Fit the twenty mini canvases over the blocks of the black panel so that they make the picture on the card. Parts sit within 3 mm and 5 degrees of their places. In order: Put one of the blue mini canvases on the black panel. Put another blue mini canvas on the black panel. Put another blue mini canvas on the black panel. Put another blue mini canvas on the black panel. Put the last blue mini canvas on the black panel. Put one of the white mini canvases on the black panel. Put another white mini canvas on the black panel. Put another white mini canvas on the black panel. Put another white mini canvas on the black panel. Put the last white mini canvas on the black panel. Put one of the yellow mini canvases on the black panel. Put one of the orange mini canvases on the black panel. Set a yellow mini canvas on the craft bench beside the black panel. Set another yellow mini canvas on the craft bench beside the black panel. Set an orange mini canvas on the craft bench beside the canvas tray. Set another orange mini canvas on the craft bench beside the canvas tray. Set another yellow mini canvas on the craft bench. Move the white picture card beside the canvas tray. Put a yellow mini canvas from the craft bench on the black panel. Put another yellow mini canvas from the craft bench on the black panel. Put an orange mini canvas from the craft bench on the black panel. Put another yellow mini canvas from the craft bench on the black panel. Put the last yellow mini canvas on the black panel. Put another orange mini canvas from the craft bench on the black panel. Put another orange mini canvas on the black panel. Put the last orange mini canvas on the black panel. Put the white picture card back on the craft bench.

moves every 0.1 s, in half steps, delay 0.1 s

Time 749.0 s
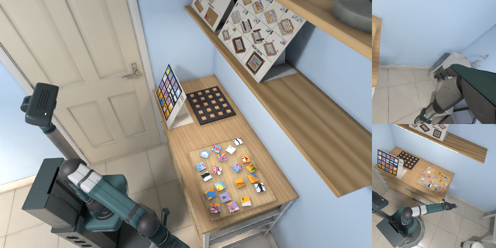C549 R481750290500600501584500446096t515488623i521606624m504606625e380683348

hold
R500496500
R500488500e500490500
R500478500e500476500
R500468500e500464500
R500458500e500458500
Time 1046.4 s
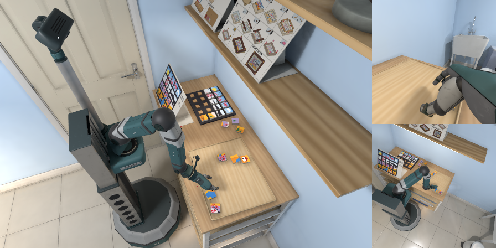C549 R520791380557577530546500411037t515511624i515582625m507543574e467665393

R475524449498512504500
R486516475
R495508489
hold
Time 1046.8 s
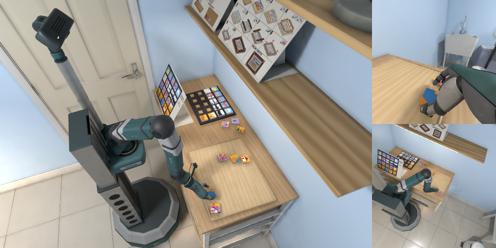C549 R515795371557578525540500408037t515511624i515582625m507543574e466668386

hold
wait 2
R500510500
R500522500500502498500
R500530500
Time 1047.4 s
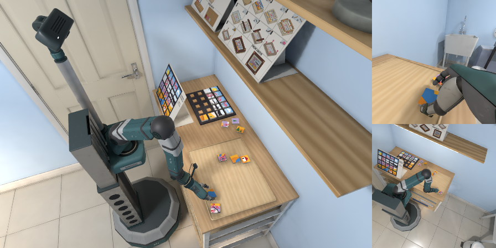C549 R515796371557578525540500408037t515511624i515582625m507543574e466669385

R498528500502502498500
R500516500
hold
R500500500
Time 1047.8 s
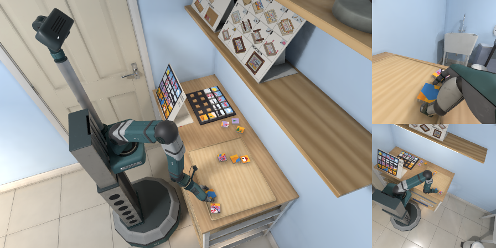C549 R515801371558577525539500408037t515511624i515582625m507543574e469674384

hold
Rt500505500i500495500
hold
Ri500495500
Rt500504500i500495500
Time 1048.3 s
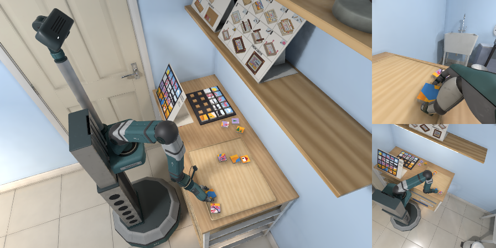C549 R515801371558577525539500408031t515514624i515578625m507543574e469674384

Rt500499500i500499500
Rt500504500i500496500m500500499
R500498500t500505499m500500497
R500482500t500506499i500495499
R500462500t500506499i501494499m500500497
R499448506500498498500m500500497
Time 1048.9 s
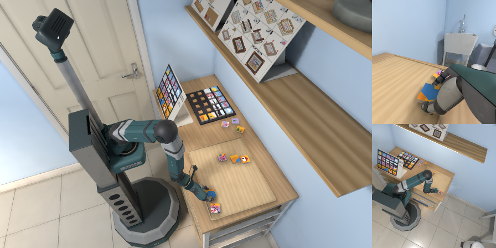C549 R515799370558577525539500408030t515516624i515577625m507543571e469673384

R502450518500496498500m500500497
R505468549500488500500m500500497
R510488583500480500500
R513498614500474500500
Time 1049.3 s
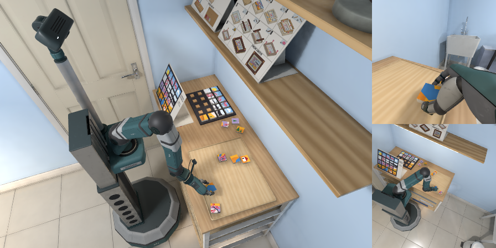C549 R516790377557577528544500410029t515516624i515577625m507544568e465664389

R514502632500468500500
R515500640500466500500
R517500642500464500500
R517500644502464500500
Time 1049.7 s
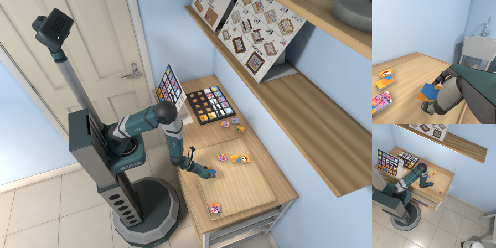C549 R518790403550577539562500422029t515516624i515577625m507543567e469664402

R516500646502464500500
R516500646502466500500
R516500646502466500500
R514500646502466500500
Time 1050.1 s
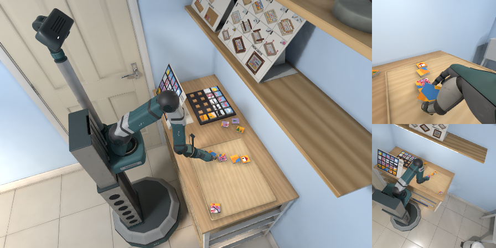C549 R521790432539577550579500439029t515516624i515577625m507543567e470664418

R514500646500466498500
R513506638500470498500
R512516624502474500500
R510538589500482502500
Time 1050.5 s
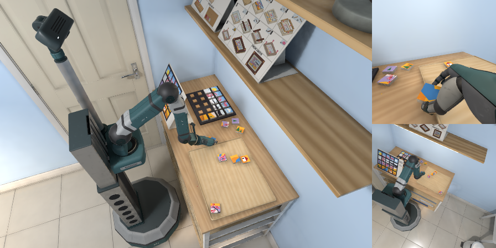C549 R524791460527577558591500458029t515516624i515577625m507543567e470665434

R505556555496486502500
R504550526487486505500
R503530512477480508500
R503510506465470509500
